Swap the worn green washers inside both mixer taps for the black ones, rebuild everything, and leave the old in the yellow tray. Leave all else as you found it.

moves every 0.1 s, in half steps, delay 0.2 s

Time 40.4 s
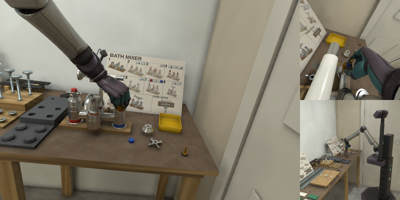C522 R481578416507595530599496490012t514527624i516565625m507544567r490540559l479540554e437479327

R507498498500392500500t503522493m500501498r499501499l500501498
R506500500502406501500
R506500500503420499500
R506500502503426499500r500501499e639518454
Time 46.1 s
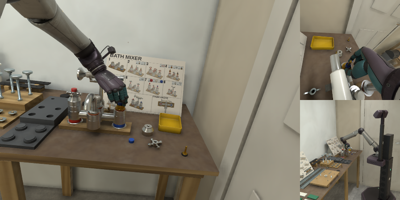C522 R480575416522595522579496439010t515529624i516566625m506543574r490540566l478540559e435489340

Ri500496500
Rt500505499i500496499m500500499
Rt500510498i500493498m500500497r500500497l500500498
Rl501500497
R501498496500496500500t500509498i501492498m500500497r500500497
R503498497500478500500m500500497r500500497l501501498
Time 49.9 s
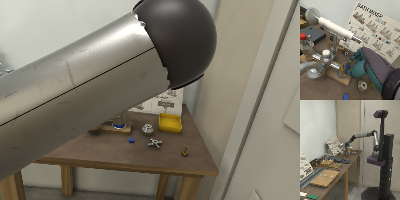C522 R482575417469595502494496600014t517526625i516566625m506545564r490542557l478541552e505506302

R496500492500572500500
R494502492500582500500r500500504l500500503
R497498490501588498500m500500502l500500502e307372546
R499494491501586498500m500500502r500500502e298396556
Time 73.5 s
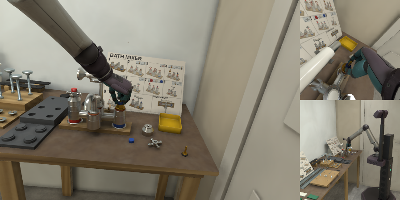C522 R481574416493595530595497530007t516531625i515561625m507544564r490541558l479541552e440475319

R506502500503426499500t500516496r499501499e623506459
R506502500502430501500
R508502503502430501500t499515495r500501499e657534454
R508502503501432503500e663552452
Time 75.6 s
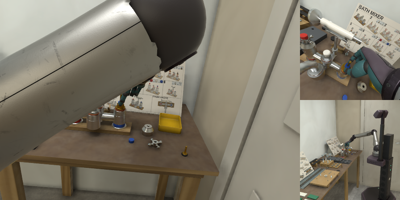C522 R482574417469595501490496599010t518528625i516562625m507545563r490543556l478542551e503503304

R499498496500526500500m500499507r500498506l500499504
R498498493500544500500t498499500m500500506l501497504
R496500492498562499500t499501500r500500503l501498504
R494500492500578500500m499501503r500500502l501499504
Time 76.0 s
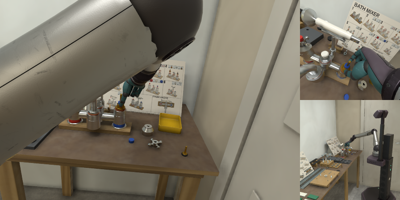C522 R482574417469595504502496600018t516523624i515568625m507544569r490540561l478540555e499498303

R496500492500586500500r500500502
R497496490501588498500t500501500m500500502r500500502e314400546
R499492491503582499500m500500502r500500502e315424549
R498490493503576499500r500500502e326448547
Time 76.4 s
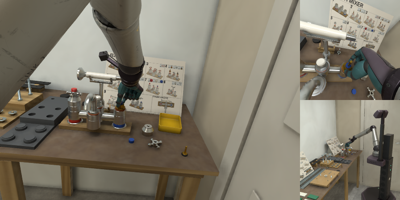C522 R481575416473595515544498590017t515525624i515568625m506545572r490540564l479539559e477481308

R498490495503570499500m500500501e340468545
R498492495501572498500m500499501e355484544
R497492497501578498500e368496544
R495494496501586498500m500499501e382508545
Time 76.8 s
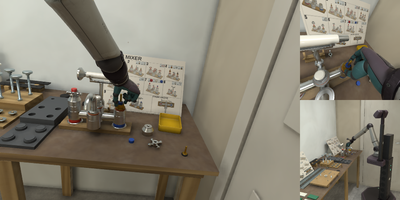C522 R481575416481595525575497566016t515525624i515569625m506544573r490540566l479539559e452474314

R495494496501600496500
R492496497499612496500
R492498497499624496500
R489498500499628497500
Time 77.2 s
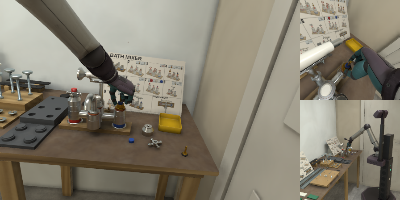C522 R481574415495595531598498522016t515525624i515568625m506543574r490540566l479539559e435476321

R487500500499624497500
R487500500498610499500
R488502498496582499500
hold
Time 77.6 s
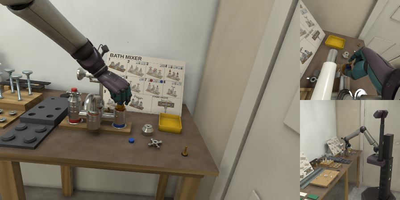C522 R481573416516595528590497458016t515525624i515568625m506543574r490540566l479539559e427485335

R495502496497522501500
hold
hold
hold
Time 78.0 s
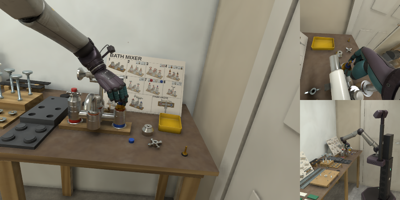C522 R480574416522595523580496440016t515525624i515568625m506543574r490540566l479539559e426490340

Rt500502500i500497500
Rt500504500i501495500
Rt500504500i501495500
Rt500504500i501495500
Rt500504500i500495500
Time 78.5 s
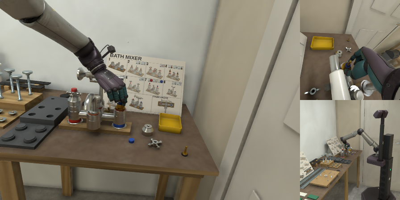C522 R480574416522595523579496439011t515528624i515565626m506543574r490540566l479539559e426491340

Ri500499500
Ri500496499
Rt500507498i501491497m500500498r500501498l500500499
Rt501512496i502485495m500500497r500500497l500500497
R503500497500484500500t501513496m500500497r500500497l501500497
R505500498500462500500m500500497r500500497
R508498496500434500500t500507498i501490497m500500497r500500497l501501498
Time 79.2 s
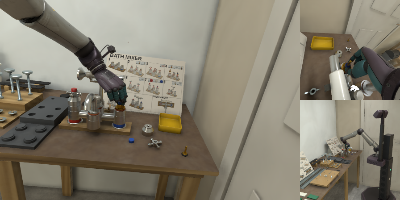C522 R480574415522595523580496440006t515532624i515561625m506543572r490540564l479539557e426490340

R510498497500408500500t500505499i501493498m500500497r500500497l500500498
R511498498500392500500m500500497r500500497l500500498
R511498498500382500500m500500497r500501498l500501498
R510500497500380500500m500500497
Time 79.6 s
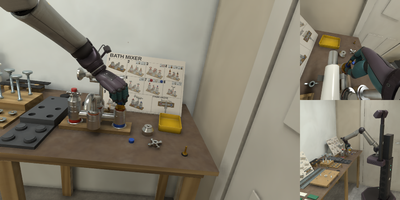C522 R481574416512595528595496470007t515531624i515561625m507544568r490540560l479539555e428482330

R508502496502382501500t500510497i501493498m500501498r500501499l500501499
R507500498502392501500t499511497i502492498m500501498r499501498l500501499
R507500498502408501500t498513496i501490497m500501498
R506500500503422499500t498514496i502488497r500501498l500501499e612494459
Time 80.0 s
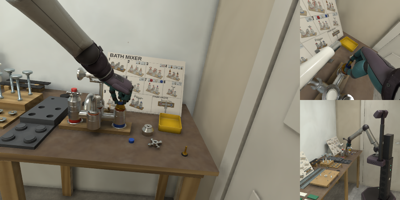C522 R481574416493595530594497533007t517530624i516560625m507544565r490541558l479541553e438475320

R506502500503430499500t498515496i502487496r500501499l500501499
R506502500500434500500e638518458
R506502502500434500500t498514496r500501499
R506502502499434502500m500500499e657548454
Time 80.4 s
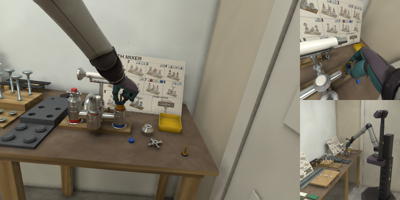C522 R481574416481595524571496570007t517531624i516560625m507545563r490542556l478542551e457474313

R505502504501426503500e667568455
R504502506501414503500
R504500506501402503500
R504500506503406503500
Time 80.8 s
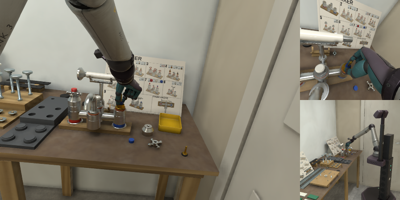C522 R481574416474596515541497591007t517531624i516560625m507545563r490543556l478542551e481482306

R505500504503420503500
R506500502503448503500
hold
R504500499501488503500
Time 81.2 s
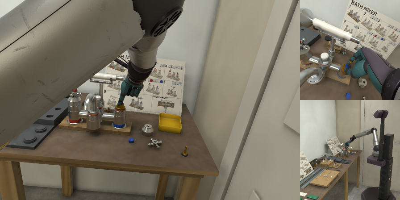C522 R481574417470595502495497600007t517530625i516560625m507545562r490543556l478542551e501500305

hold
Rt496514495
hold
R503500499499502502500t497510497i501492497
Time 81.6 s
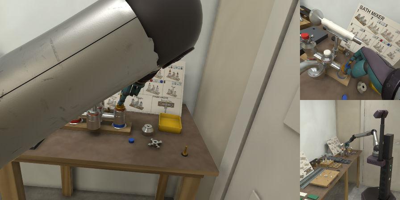C522 R481574417469595500486496599007t518530625i516560625m507545562r490543556l478542551e503503305

R503500499499506502500t499502500i500498500
R503500499499510502500t500499500i500502500
R503500499500510500500t500497500i500504500
R501500496500512500500t499494500i499507500m500500501r500500501l500500501
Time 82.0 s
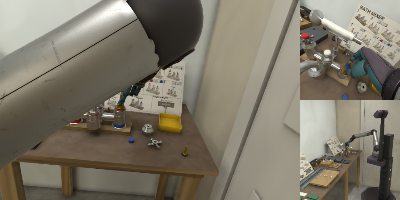C522 R481574417469595500488496599008t518529625i516560626m507545562r490543556l478542551e502502305

R501500496500516500500t497495500i499507500m500499505r500498504l501498503
R499500496500524500500t496496500i499504500m500499506r500499503l501497504e479472493
R498498495500542500500t498500500m500500506r500498506l500499504
R496498494498560499500t499502500m500500502l500500503
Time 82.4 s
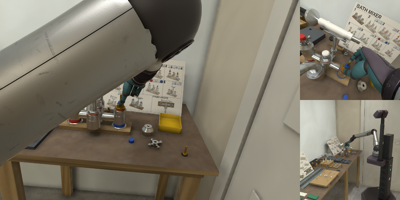C522 R482574417469595502495496600017t517524625i515568625m507544566r490542558l478541553e500499304

R494500492498576499500m499500502r500500504l500500503
R496500492500586500500m499500502r500500502
R499498491502588501500r500500502e319400544
R499494491503582499500m500500502r500500502l500500501e318422548
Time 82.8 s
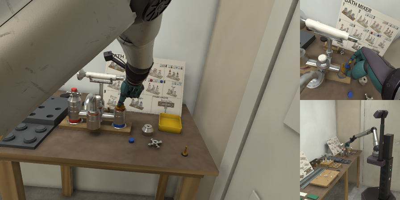C522 R482574417471595510526497597016t515525625i515568625m506544570r490541564l478540557e484485306

R498490493503576499500m500500502e328446547
R498490493503570499500m500500502r500500501e340466545
R498492495501572498500m500500502l501499501e352482545
R496494494501578498500m500500502e364496543
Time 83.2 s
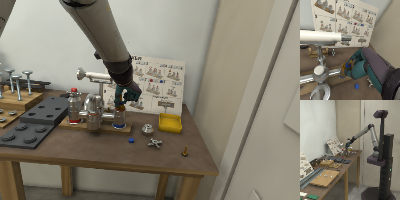C522 R481575416478595522564497577016t515525625i515568625m506544572r490541566l478540559e458475313

R495494496501586498500
R494494498501598496500
R494494498499612496500
R492496499499622496500
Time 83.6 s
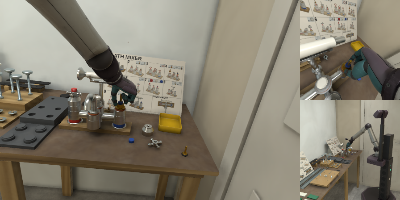C522 R481574415488595529590498544016t515525625i515568625m506543574r490540566l479539560e438474319

R490496499499628497500
R487500500499624497500
R487500500498614499500
R488502498496586499500
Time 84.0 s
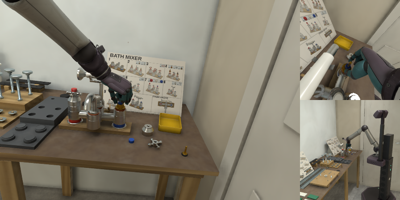C522 R481573416509595531598497481016t515525625i515568625m506543574r490540566l479539560e427482331

hold
R495502496497524501500
hold
hold
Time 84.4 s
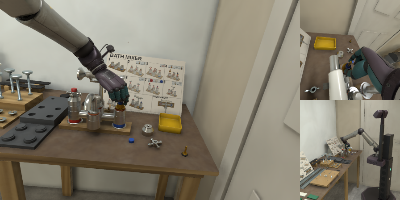C522 R480574416522595523581496441016t515525625i515568625m506543574r490540566l479539560e425490340

hold
Rt500502500i500498500
Rt500506500i500495500
Ri500495500
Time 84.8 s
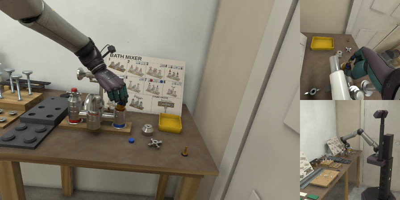C522 R480574416522595522579496439015t515526625i515568625m506543574r490540566l479539560e425491340

Rt500505500i500494500
Rt500500499i501494500
Rt500502500i500498500
Rt500507498i501494498m500500499r500500499l500500499
